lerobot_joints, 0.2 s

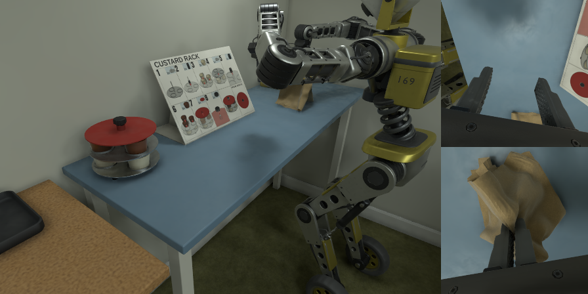R joints 97 25 -92 104 -83 90 68, 400 -56 110, -1 -1 -100, 19 -98 1, 5. L joints 147 85 -120 131 -65 100 -46, 287 302 201, 5 -13 -99, 100 -8 6, 55. Torso joints 350. Base. Camera -348 1077 463, 66 -59 -46, -66 -75 0
{"right_j1.pos": 97.1, "right_j2.pos": 25.5, "right_j3.pos": -91.7, "right_j4.pos": 104.3, "right_j5.pos": -83.3, "right_j6.pos": 90.3, "right_j7.pos": 67.5, "right_grip.pos": 4, "left_j1.pos": 147.0, "left_j2.pos": 85.5, "left_j3.pos": -119.5, "left_j4.pos": 130.9, "left_j5.pos": -65.3, "left_j6.pos": 100.3, "left_j7.pos": -46.2, "left_grip.pos": 50, "t1.pos": 350.4, "forward.pos": 0.0, "left.pos": 0.0, "turn_left.pos": 0.0}

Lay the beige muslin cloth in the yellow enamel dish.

{"right_j1.pos": 97.6, "right_j2.pos": 25.8, "right_j3.pos": -91.2, "right_j4.pos": 104.6, "right_j5.pos": -82.9, "right_j6.pos": 90.4, "right_j7.pos": 67.6, "right_grip.pos": 6, "left_j1.pos": 147.0, "left_j2.pos": 85.5, "left_j3.pos": -119.6, "left_j4.pos": 130.9, "left_j5.pos": -65.3, "left_j6.pos": 100.3, "left_j7.pos": -46.3, "left_grip.pos": 50, "t1.pos": 350.4, "forward.pos": 0.2, "left.pos": 0.0, "turn_left.pos": 0.0}
